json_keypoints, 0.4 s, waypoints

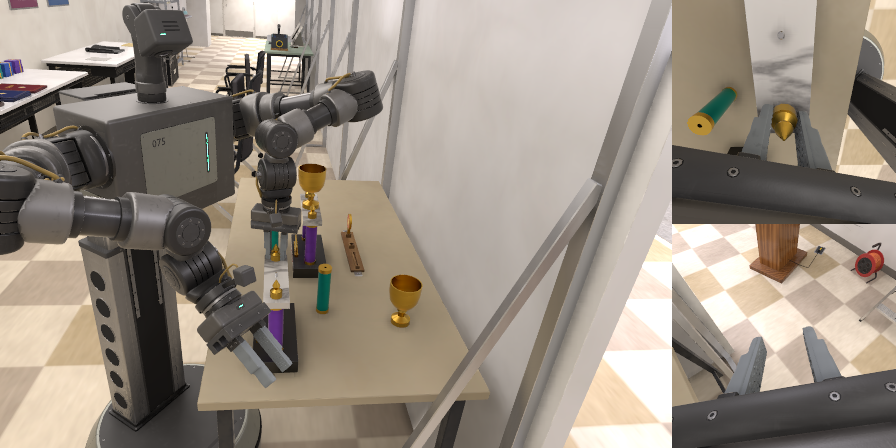R 616 -287 268, 82 -4 -57, 11 -97 22, 40. L 349 72 208, 1 0 -100, -92 -39 0, 25. Base. Camera 930 -713 786, -42 79 -45, 86 50 7
{"right": {"points": [517.1, -282.7, 336.8, 612.4, -257.8, 261.9, 618.9, -316.4, 275.1]}, "left": {"points": [348.4, 71.9, 328.3, 328.6, 62.8, 208.3, 369.6, 80.2, 208.4]}, "base": [0.0, 0.0, 0.000]}

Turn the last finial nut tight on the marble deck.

{"right": {"points": [517.5, -282.2, 336.8, 612.8, -257.4, 261.8, 619.3, -316.0, 275.0]}, "left": {"points": [349.0, 72.5, 328.8, 340.6, 76.7, 208.8, 358.4, 67.3, 208.9]}}
